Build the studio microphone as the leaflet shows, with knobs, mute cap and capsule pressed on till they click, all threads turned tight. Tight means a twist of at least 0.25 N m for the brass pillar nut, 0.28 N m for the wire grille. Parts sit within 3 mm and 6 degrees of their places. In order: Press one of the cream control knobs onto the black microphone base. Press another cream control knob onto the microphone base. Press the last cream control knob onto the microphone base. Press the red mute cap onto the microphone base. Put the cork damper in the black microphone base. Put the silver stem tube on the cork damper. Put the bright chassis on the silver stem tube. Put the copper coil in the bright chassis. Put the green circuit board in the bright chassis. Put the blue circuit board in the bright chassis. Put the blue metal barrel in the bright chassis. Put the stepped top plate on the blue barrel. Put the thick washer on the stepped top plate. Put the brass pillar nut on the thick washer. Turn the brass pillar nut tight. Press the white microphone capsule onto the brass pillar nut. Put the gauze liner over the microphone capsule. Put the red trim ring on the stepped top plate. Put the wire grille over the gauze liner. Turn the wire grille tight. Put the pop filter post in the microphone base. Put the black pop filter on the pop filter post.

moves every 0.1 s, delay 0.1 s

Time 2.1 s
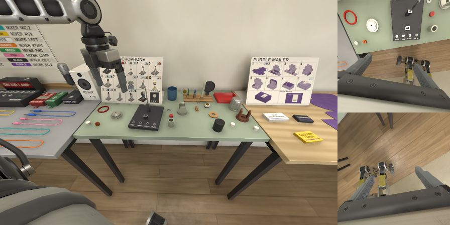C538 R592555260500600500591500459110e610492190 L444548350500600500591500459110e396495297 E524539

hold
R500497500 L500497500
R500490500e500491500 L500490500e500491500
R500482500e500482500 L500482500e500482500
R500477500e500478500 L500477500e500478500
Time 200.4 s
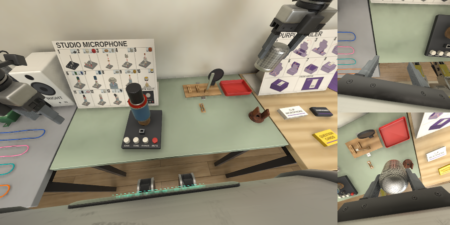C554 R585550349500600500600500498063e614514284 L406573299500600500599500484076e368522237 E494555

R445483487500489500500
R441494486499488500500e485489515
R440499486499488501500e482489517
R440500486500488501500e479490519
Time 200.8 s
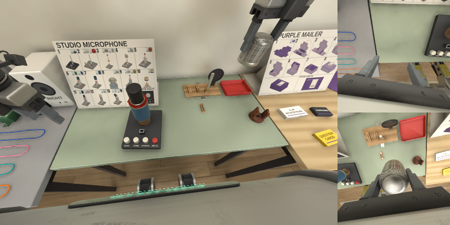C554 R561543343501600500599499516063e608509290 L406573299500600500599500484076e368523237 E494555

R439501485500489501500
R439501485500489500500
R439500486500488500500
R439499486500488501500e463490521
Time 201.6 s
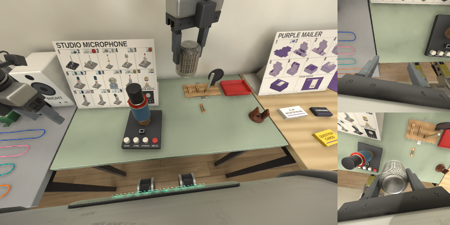C554 R508543330500600500587500549063e579501309 L406573299500600500599500484076e368523237 E494555

R440500486500488500500e447494508
R440501486500488501500
R442503486500489501500
R448507487500490501500
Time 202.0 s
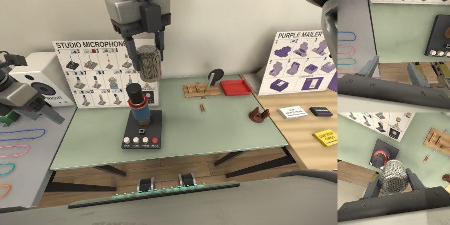C554 R485543325500600500578500562063e555498313 L406573299500600500599500484076e368522237 E494555

R468515492501493500500
R488520498
R499514501500499501500
R501505501
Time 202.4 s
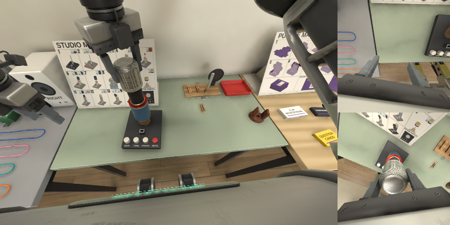C554 R470550321500600500571500570063e541501313 L406573299500600500599500484076e368522237 E494555

hold
hold
R501508501
R501516501
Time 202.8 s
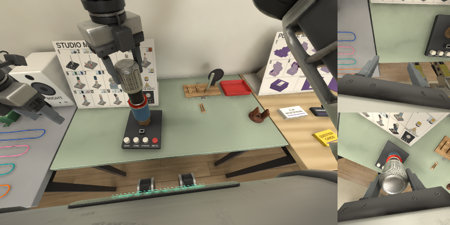C554 R470551321500600500571500571063e542502313 L406573299500600500599500484076e368523237 E494555

R500524500
R500528500
R500525500
R500517501
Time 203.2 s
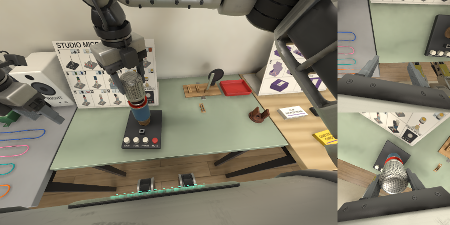C554 R470562321500600500571500570063e542507315 L406573299500600500599500484076e368522237 E494555

R500511500
R500507500
hold
hold
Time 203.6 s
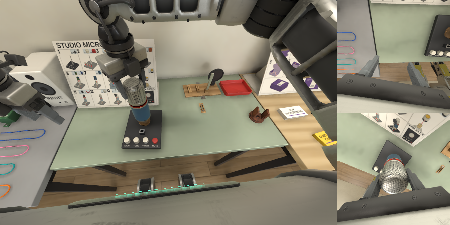C554 R470566321500600500571500571063e542510316 L406573299500600500599500484076e368523237 E494555

hold
hold
R501501500500504500500
R501501500500525500500e500495499
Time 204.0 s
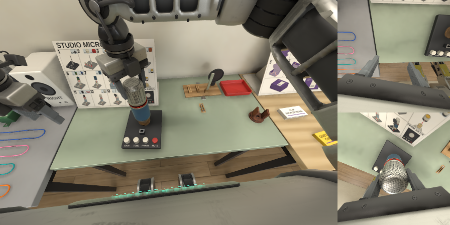C554 R470566321500600500571500570063e542510316 L406573299500600500599500484076e368523237 E494555

R501501501500547500500
R501501501500557500500
R501501500500559500500e499490497
R501501500500559500500
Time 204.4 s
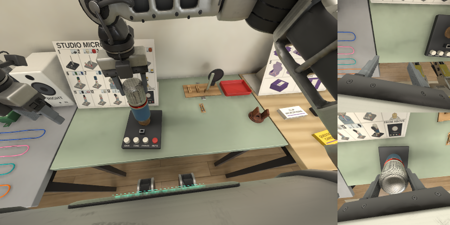C554 R470566321500600501600500509063e542507315 L406573299500600500599500484076e368523237 E494555

R501501500500559500500
R501501500500559500500
R501501500500559500500
R501501500499558500500e498489496
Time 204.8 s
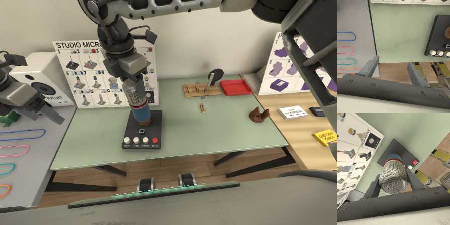C554 R470566321500600501570500429063e541503314 L406573299500600500599500484076e368523237 E494555

R501501500499558500500
R501501500500559500500
R501501500499559500500
R500501500499558500500e496487494
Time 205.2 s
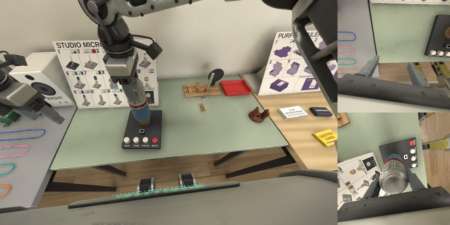C554 R470566321500600500490500401063e540499312 L406573299500600500599500484076e368523237 E494555

R500501500499558500500
R500501500499559500500
R500501500499559500500
R500501500499558500500
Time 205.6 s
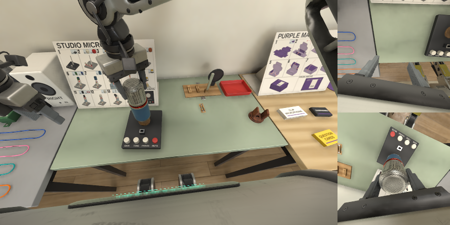C554 R470566321500600500417500445063e539493309 L406573299500600500599500484076e368523237 E494555

R500501500500558500500
R500501500500559500500e493485488
R500501500500559500500
R500501500500558500500
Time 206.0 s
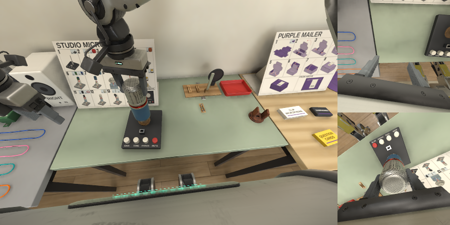C554 R470566321500600500405500530063e536487305 L406573299500600500599500484076e368522237 E494555

R500501500500558500500
R500501500500558500500
R500501500500554500500
R500501500500534500500
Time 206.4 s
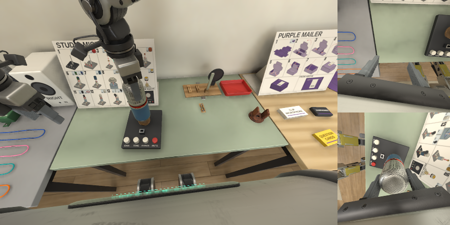C554 R470566321500600500461500592063e532481300 L406573299500600500599500484076e368522237 E494555

R500501500500512500500
R500501500500502500500
hold
R500501500500499500510
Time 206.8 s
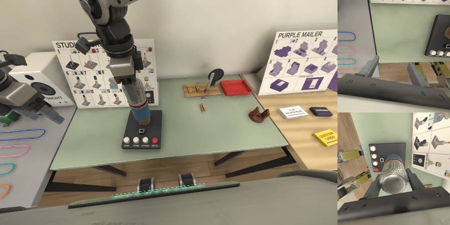C554 R470566321500600500481500598063e530479297 L406573299500600500599500484076e368522237 E494555

hold
R500500500500495500500
R500499500500475500500
R500500500500454500500
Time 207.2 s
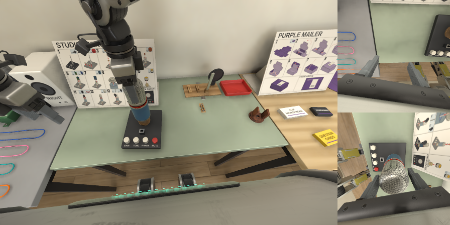C554 R470566321500600500473500596073e530480298 L406573299500600500599500484076e368522237 E494555

R501500501500444500500
R501500501500442501500
R500500500500442501500e508512511
R500500500500442500500
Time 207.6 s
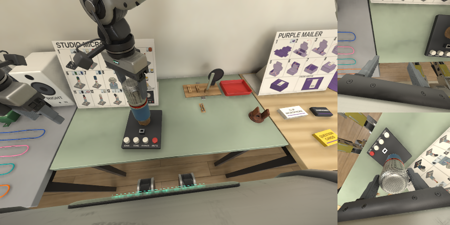C554 R470566321500600499416500554073e535485303 L406573299500600500599500484076e368522237 E494555

R500500500501442500500
R500500500500442500500
R500500500500442500500
R500500500500442500500
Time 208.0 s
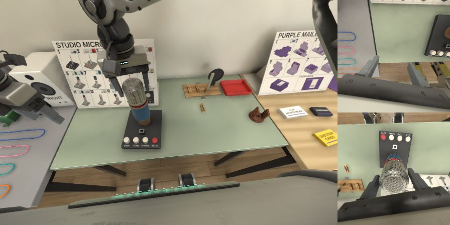C554 R470566321500600499408500460073e538491308 L406573299500600500599500484076e368522237 E494555

R500501500500442500500
R500501500500442500500e503511506
R500500500500442501500
R500500500500441501500
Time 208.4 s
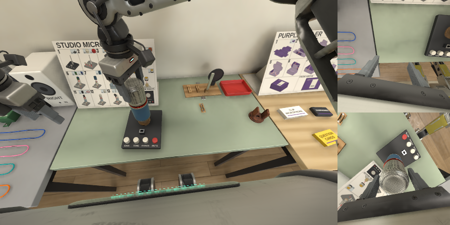C554 R470567321501600500473500404073e539497311 L406573299500600500599500484076e368523237 E494555

R500500500500441500500
R500500500500442500500e501508503
R500500500500442500500
R500500500500442500500
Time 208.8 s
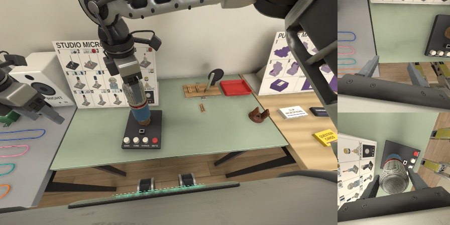C554 R470566321500600500557500418073e541501313 L406573299500600500599500484076e368522237 E494555

R500500500500442500500
R500500500500442500500
R500500500500442500500
R500501500500442500500e501506502
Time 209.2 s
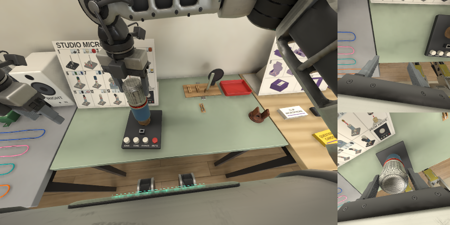C554 R470566321500600500600500491073e542506315 L406573299500600500599500484076e368522237 E494555

R500500500500442501500
R500500500500442500500
R500500500500441500500
R499500500501444500500
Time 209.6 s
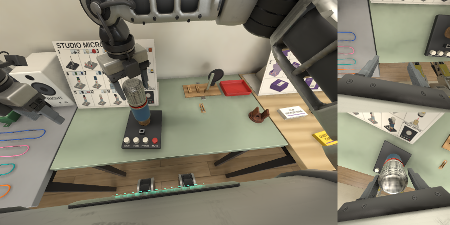C554 R470567321500600500570500571073e542510316 L406573299500600500599500484076e368523237 E494555

R500500500501460500500
R500500500500477500487
R500500500500489500500
hold
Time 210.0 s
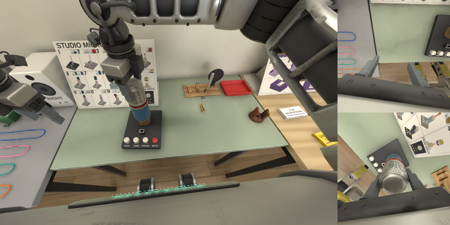C554 R470567321500600500525500597063e542512316 L406573299500600500599500484076e368523237 E494555

hold
R500500501500504500500
R500500501500524500500
R500501501500544500500e500492498
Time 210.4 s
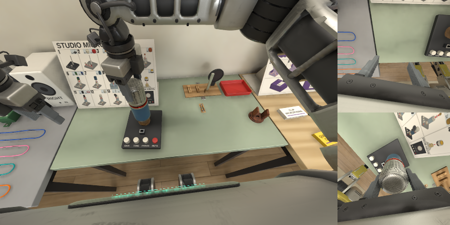C554 R470567321500600500530500595063e542512316 L406573299500600500599500484076e368523237 E494555

R500501501500554500500
R500501501500556500500
R500501501500556500500
R500501501500556500500
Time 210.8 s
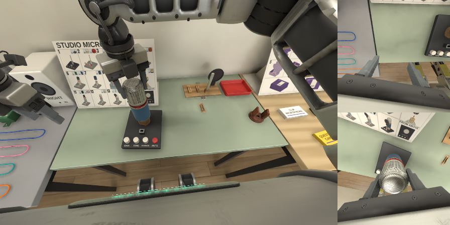C554 R470566321500600501589500546063e542509316 L406573299500600500599500484076e368523237 E494555

R500501501500556500500
R501501501500556500500e499490497
R501501501500556500500
R501501501500556500500
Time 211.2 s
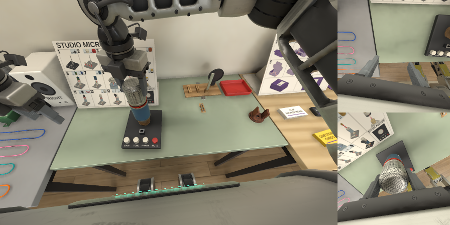C554 R470566321500600501594500465063e541505315 L406573299500600500599500484076e368522237 E494555

R501501501500556500500
R501501501500556500500
R501501500500556500500e499488496
R501501500500556500500
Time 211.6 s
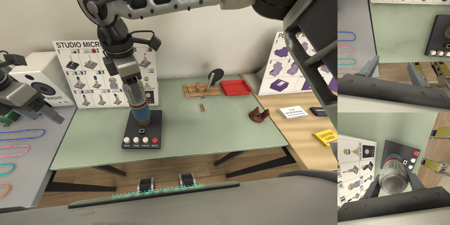C554 R470566321501600500536500407063e541502313 L406573299500600500599500484076e368523237 E494555

R501501500500555500500
R501501500500555500500
R501501500500556500500e497488494
R501501500500556500500
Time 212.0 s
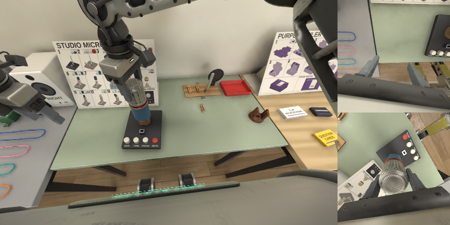C554 R470567321501600500456500410063e540498311 L406573299500600500599500484076e368523237 E494555

R501501500500555500500
R501501500500555500500
R501501500500556500500e495485491
R500501500500556500500
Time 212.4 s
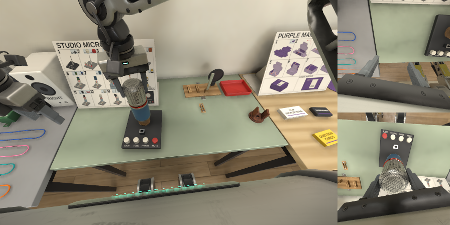C554 R470567321500600500404500473063e538492309 L406573299500600500599500484076e368523237 E494555

R500501500500555500500
R500501500500555500500
R500501500500555500500
R500501500500555500500
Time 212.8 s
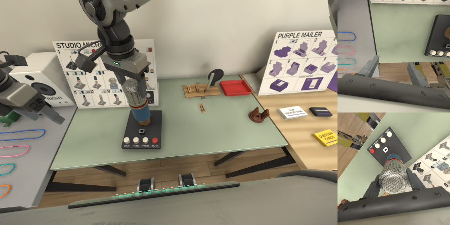C554 R470567321500600500416500554063e535486304 L406573299500600500599500484076e368523237 E494555

R500501500500555500500
R500501500500551500500
R500501500500532500500
R500501500500512500500
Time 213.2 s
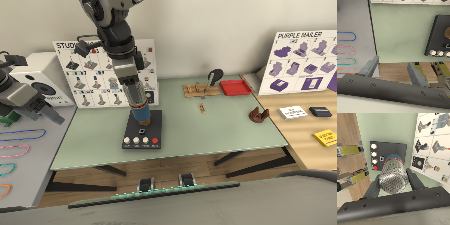C554 R470567321499600500471500596063e532481299 L406573299500600500599500484076e368523237 E494555

hold
hold
R500501500500499500510
hold
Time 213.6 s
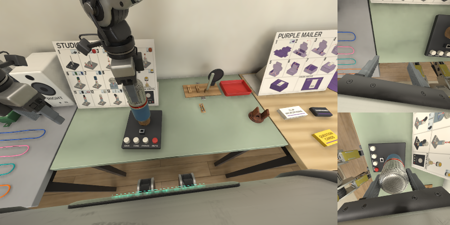C554 R470567321499600500481500598069e531480298 L406573299500600500599500484076e368523237 E494555

R500500500500495500500
R500499500500475500500
R500499500500454500500e507509509
R500500500500444500500
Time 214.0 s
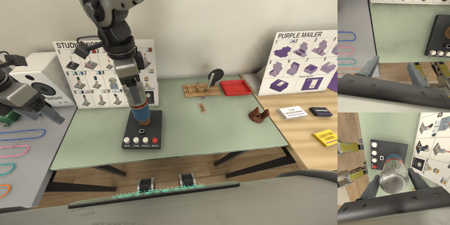C554 R470567321500600500457500590073e532481300 L406573299500600500599500484076e368522237 E494555

R500500500500442500500
R500500500500442500500
R500500500500442500500
R500500500500442501500
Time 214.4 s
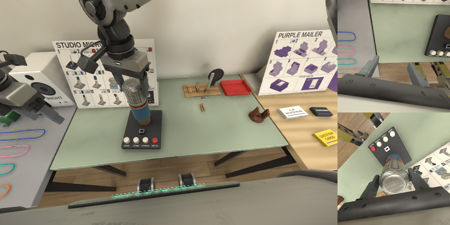C554 R470567321500600499403500524073e536487305 L406573299500600500599500484076e368522237 E494555

R500500501500442501500
R500501500500441500500
R500500500501442500500e503510506
R500500500500442500500
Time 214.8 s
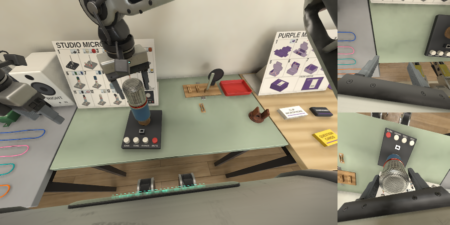C554 R470567321500600499414500450073e539494309 L406573299500600500599500484076e368522237 E494555

R500500500500442500500 L500500500
R500501500500442500500
R500500500500442500500
R500500500500442500500e503509504
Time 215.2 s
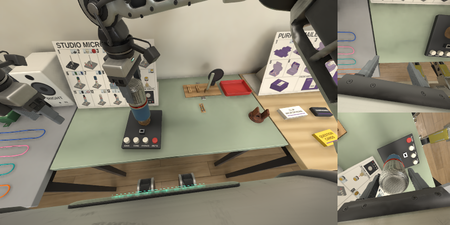C554 R470567321501600500494500400073e540499312 L406573299500600500599500484076e368523237 E494555

R500500500500442501500
R500500500500441500500
R500500500500441500500
R499500500500442500500
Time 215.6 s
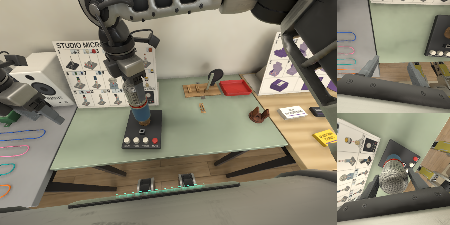C554 R470567321500600500574500432073e541504314 L406573299500600500599500484076e368523237 E494555

R500500500500442500500e501507502
R500500500500442500500
R500500500500442500500
R500500500500442500500
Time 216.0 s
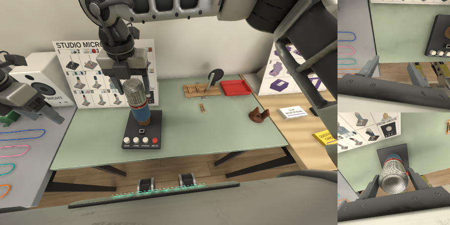C554 R470567321500600500599500514073e542507315 L406573299500600500599500484076e368522237 E494555

R500501500500442500500
R500500500500442500500e501504501
R500500500500444500500
R500500500500459500500
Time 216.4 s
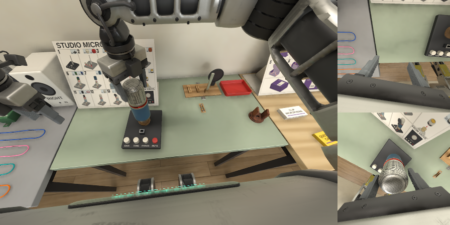C554 R470567321500600500553500585073e542511316 L406573299500600500599500484076e368523237 E494555

R500500500500477500486
R500500500501490500500
R500500501501497500500
hold
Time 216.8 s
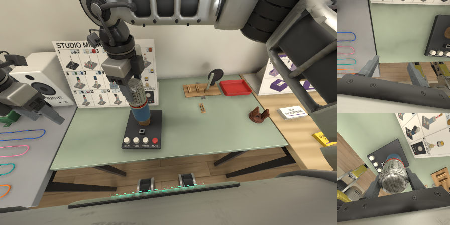C554 R470567321500600500524500597063e542512316 L406573299500600500599500484076e368523237 E494555

R500500501500504500500
R500500501500523500500
R500500501500544500500
R500500501500554500500
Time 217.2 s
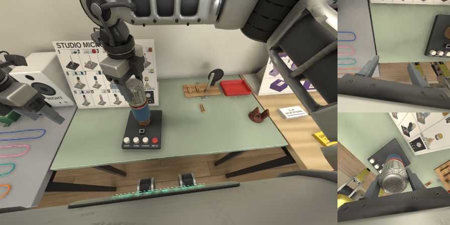C554 R470567321500600500545500589064e542512316 L406573299500600500599500484076e368523237 E494555

R500500501500556500500
R500500501500556500500e499489497
R500500501500556500500
R500500501500557500500
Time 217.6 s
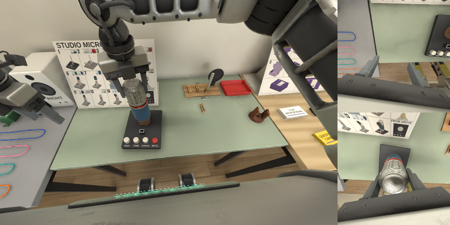C554 R470567321500600501596500527064e542508315 L406573299500600500599500484076e368522237 E494555

R501500501500557500500
R501500501500556500500
R501500501500556500500
R501500501499556500500
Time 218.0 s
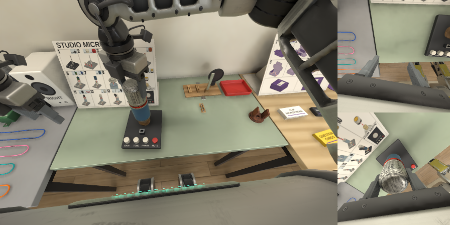C554 R470567321500600501584500446064e541505314 L406573299500600500599500484076e368522237 E494555

R501500501499556500500e498489496
R501500501500556500500
R501500500500556499500
R501500500500556499500
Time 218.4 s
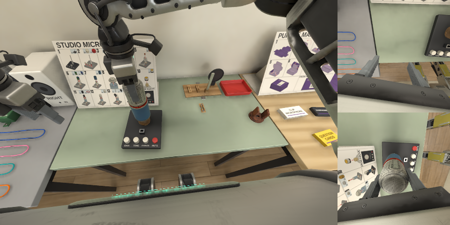C554 R470567321500600500517500401064e541501313 L406573299500600500599500484076e368522237 E494555

R501500500499556500500
R501500500499556500500
R501500500499555500500e496487494
R501500500499555500500
